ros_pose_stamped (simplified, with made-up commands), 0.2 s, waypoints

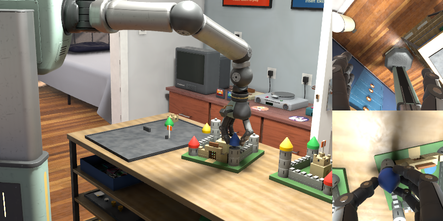R 124 -733 112, 2 3 -100, 59 81 3, 36, tips 0 -25 144, 23 18 145, 0 29 147, -23 16 145. L 499 252 424, 0 0 -100, 0 -100 0, 126, tips 0 76 145, 23 -74 147, 0 -74 147, -23 -74 147. Base. Camera -1348 -641 613, 96 10 -26, 11 -99 1
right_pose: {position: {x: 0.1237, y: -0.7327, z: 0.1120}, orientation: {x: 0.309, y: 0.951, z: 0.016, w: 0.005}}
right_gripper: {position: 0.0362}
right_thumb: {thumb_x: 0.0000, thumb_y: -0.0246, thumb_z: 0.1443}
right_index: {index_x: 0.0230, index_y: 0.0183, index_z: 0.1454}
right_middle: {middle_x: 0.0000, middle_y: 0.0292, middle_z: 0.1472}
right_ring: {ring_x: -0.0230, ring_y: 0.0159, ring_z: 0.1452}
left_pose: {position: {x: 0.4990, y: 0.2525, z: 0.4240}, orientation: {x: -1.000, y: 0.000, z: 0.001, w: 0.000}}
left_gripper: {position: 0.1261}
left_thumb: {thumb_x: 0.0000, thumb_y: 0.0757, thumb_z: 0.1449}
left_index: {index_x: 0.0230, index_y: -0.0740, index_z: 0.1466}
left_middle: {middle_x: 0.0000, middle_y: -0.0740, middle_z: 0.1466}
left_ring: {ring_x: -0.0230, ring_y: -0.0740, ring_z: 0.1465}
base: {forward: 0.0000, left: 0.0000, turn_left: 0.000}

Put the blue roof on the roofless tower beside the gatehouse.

right_pose: {position: {x: 0.1252, y: -0.7329, z: 0.1099}, orientation: {x: 0.309, y: 0.951, z: 0.016, w: 0.005}}
right_gripper: {position: 0.0212}
right_thumb: {thumb_x: 0.0000, thumb_y: -0.0008, thumb_z: 0.1349}
right_index: {index_x: 0.0230, index_y: 0.0086, index_z: 0.1423}
right_middle: {middle_x: 0.0000, middle_y: 0.0086, middle_z: 0.1420}
right_ring: {ring_x: -0.0230, ring_y: 0.0075, ring_z: 0.1420}
left_pose: {position: {x: 0.4993, y: 0.2522, z: 0.4239}, orientation: {x: -1.000, y: -0.001, z: 0.000, w: 0.000}}
base: {forward: 0.0001, left: 0.0001, turn_left: 0.000}
